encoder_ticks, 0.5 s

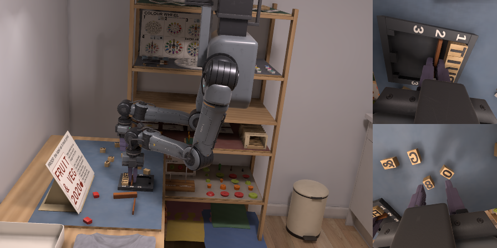R joints 3 0 3 96 1 -99 6, 449 -265 85, 0 0 -100, -16 -99 0, 42. L joints 5 -4 -44 84 28 -91 110, 371 -21 36, 0 0 -100, 100 5 0, 10. Torso joints 641. Base. Camera 158 1669 920, -1 -94 -33, -100 -2 8
2080,2049,2078,3145,2056,917,2113,42,2108,1999,1546,3003,2364,1012,3295,10,641,0,0,2048

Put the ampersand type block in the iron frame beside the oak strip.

2080,2048,2077,3145,2056,917,2113,42,2111,2007,1539,3027,2370,991,3296,13,641,0,0,2048
